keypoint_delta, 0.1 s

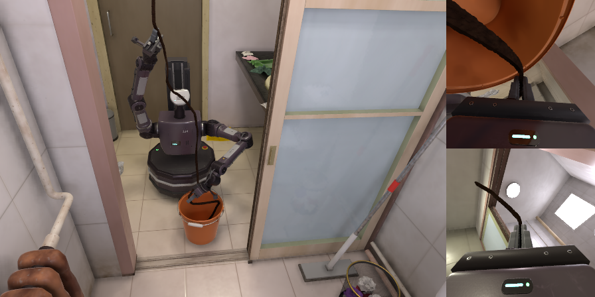R -284 293 1329, 32 -72 -61, -38 49 -78, 4. L -153 1248 1255, -69 70 -16, -27 -46 -85, 5. Camera 1556, 2 56 83, 100 -4 0

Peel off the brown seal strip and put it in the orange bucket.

R500500500498502496502498503 L500500500499498496501502503
